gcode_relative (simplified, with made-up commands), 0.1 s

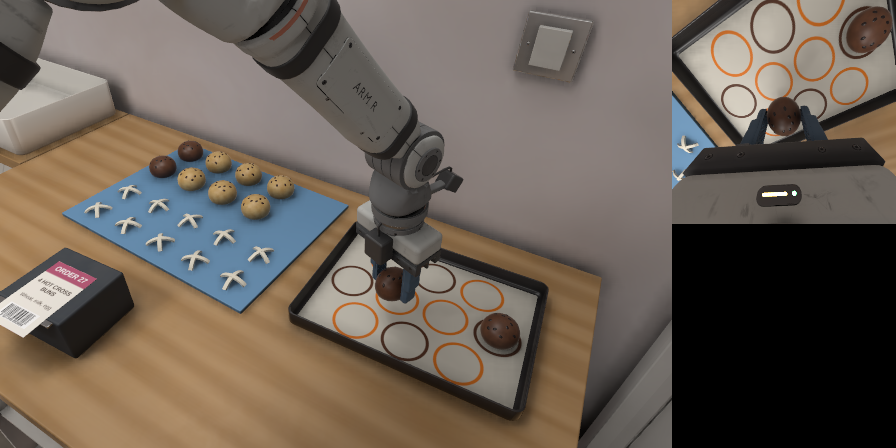R 633 -216 78, 8 -3 -100, -34 -94 0, 47. Base. Camera 182 -363 558, 68 37 -63, 50 -86 4

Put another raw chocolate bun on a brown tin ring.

G91 G1 X-7.7 Y-10.2 Z-4.4 A0.0 B0.0 C0.0 S43.7
